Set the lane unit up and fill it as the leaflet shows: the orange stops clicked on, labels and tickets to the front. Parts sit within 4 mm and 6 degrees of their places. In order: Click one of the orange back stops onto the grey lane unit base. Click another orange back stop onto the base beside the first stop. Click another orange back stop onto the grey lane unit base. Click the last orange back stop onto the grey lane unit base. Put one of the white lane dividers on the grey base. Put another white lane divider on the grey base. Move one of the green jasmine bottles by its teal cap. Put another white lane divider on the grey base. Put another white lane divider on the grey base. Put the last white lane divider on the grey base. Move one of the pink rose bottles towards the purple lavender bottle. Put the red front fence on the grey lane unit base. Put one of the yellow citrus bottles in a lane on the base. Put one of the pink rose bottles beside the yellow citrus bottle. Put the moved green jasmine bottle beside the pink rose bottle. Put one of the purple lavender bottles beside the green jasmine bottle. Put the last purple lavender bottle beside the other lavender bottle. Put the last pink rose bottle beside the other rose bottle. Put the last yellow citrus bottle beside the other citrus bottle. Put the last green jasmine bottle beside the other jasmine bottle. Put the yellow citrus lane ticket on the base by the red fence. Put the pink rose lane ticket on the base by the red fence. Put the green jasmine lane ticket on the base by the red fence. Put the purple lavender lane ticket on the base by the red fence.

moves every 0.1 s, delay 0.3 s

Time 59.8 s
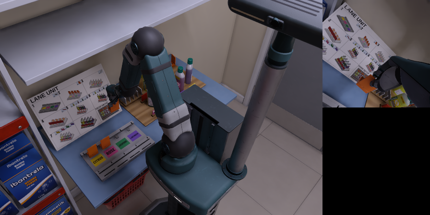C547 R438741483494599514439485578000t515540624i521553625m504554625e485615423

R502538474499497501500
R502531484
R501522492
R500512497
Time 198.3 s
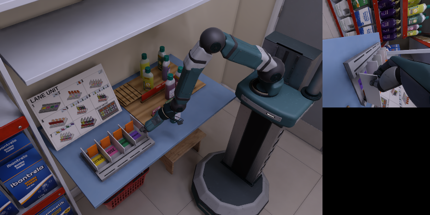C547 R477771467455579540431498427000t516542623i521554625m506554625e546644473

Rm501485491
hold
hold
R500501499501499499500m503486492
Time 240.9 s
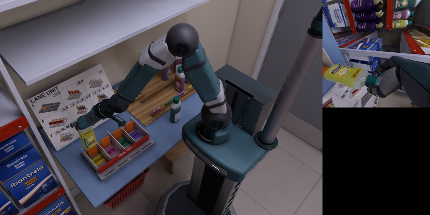C547 R414719433455570556423500437026t515525624i521566625m505566625e512610420

R512518492502497502500
R506520496501498501500
R503514499
R502507500
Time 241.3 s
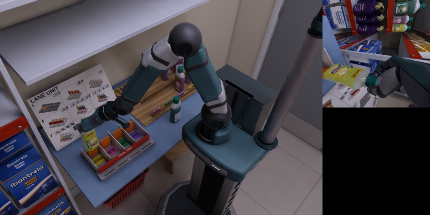C547 R418720430451567555425500434026t515525624i521566625m505566625e514609420

R502502500500500500500
hold
Rt502516496
R500499500
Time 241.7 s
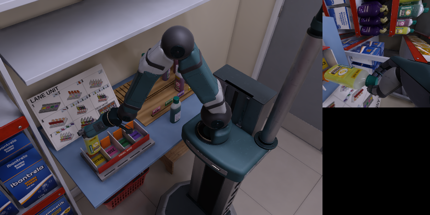C547 R420726429449566555426500433026t515525624i521566625m505566625e509612419

hold
hold
hold
hold
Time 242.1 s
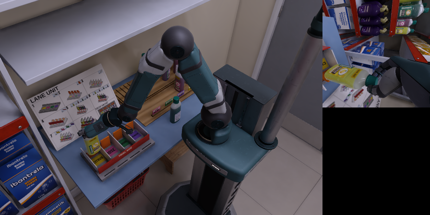C547 R420726429449566555426500433026t516525624i521566625m505566625e509612419

hold
hold
hold
hold
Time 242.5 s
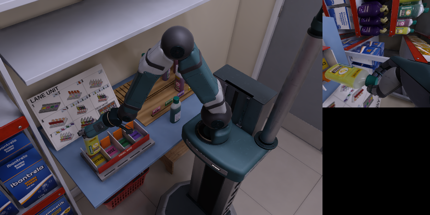C547 R420726429449566555426500433026t516525624i521566625m505566625e509612419

hold
hold
hold
hold
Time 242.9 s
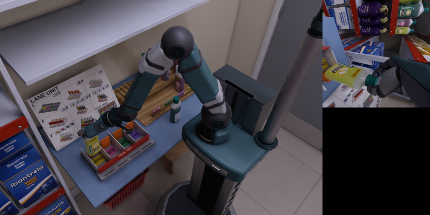C547 R420726429449566555426500433026t516525624i521566625m505566625e509612419

hold
hold
hold
hold
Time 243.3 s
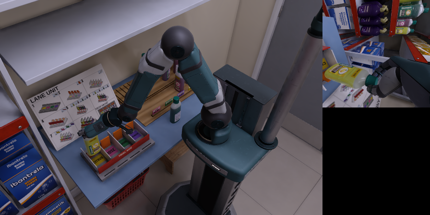C547 R420726429449566555426500433026t516525624i521566625m505566625e509612419

hold
hold
hold
hold
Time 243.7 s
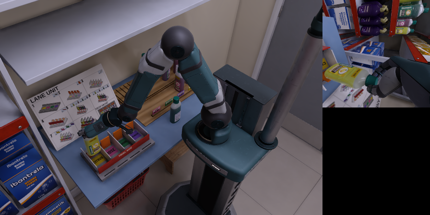C547 R420726429449566555426500433026t516525624i521566625m505566625e509612419

R500501500
R500503501501500500500
R500503501501499500500
R500503501502499500500t500517495m500494497
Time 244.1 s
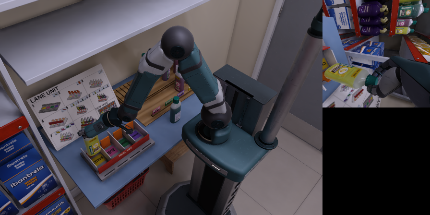C547 R420726429449566555426500433026t516525624i521566625m505566625e509612419

R500504501
R500504501501500499500
R500503501501500499500
R500504501
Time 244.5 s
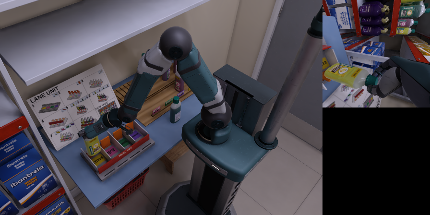C547 R420728429449565556427501432025t516525624i521566625m505566625e507612420

R500509500501500500500
R500515500
R499521501
R498524502
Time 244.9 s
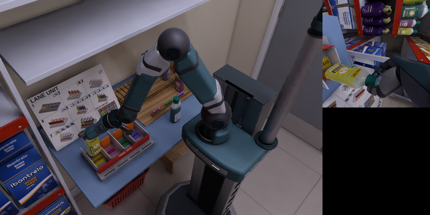C547 R420730430449565557427502432025t516525624i521566625m504566625e506613420

R497525503
R498524503
R499519502
R500513501
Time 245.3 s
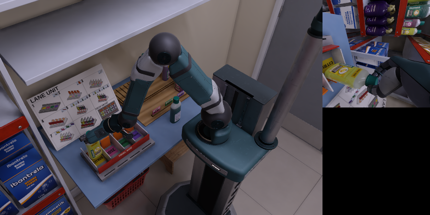C547 R419738430449565557427503432025t516525624i521566625m504566625e498618420

R501506500500500500500
R501502500
hold
hold
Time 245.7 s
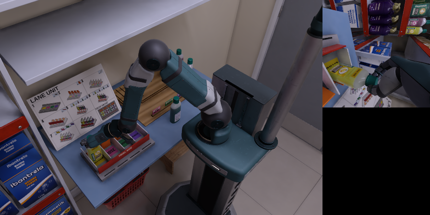C547 R418746431449565557427503432025t516525624i521566625m504566625e491624421

R500499500
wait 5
R500500500t499508498i500495499m500497499
R500501500t499500500i500499500m500499500
Rt500498500i500502500m500502500
Rt500496500i500504500m500504500
Rt500491500i500511500m500511500
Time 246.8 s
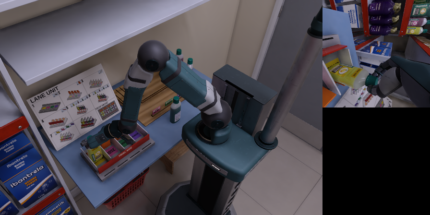C547 R418747431449565557427503432026t516525624i521566625m504566625e491625421

Ri500510500m500510500
Rt500495500
Rt500499500
hold
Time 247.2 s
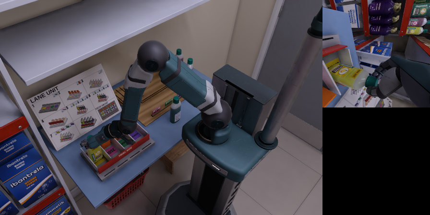C547 R418747431449564557427503432035t515520624i521571625m504570625e490625421

hold
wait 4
R500492501
R501479501499501500500
R507469508492507497500
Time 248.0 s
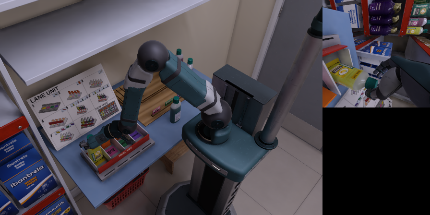C547 R418747431449565557427503432047t515516624i521578625m504578625e490625421

R519465520480519493500
R528466530471529490500
R532470535468535489500
R533474538469538490500
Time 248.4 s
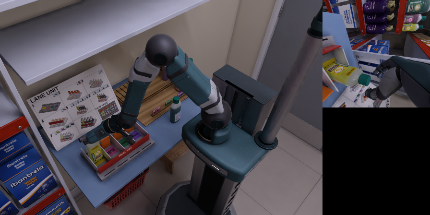C547 R420738433455570555422500437047t515516624i521578625m504578625e497619421

R535478540471539492500
R537481543473541494500
R539484545475542495500
R540486546476543496500
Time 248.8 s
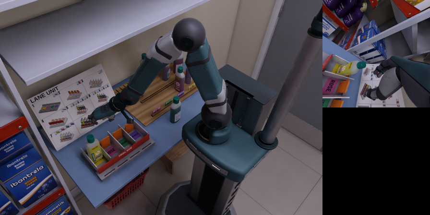C547 R435727446489594532401494484047t515516624i521578625m504578625e517608425

R541488545478544496500
R541489543479544497500
R541490541480545498500
R541490538481546499500
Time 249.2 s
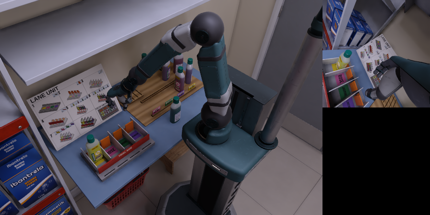C547 R451721461504600498410505544047t515516624i521578625m504578625e530604426

R542490536482546499500
R540490533484544499500
R537491528486539499500
R528494521490528499500
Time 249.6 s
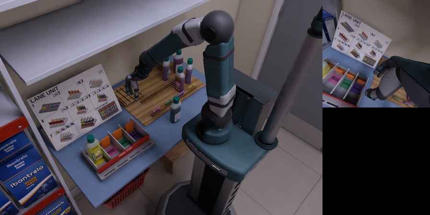C547 R466716474495595469453525585047t515516624i521578625m504578625e538603426

R515497512495514499500
R505500505499504500500
hold
hold
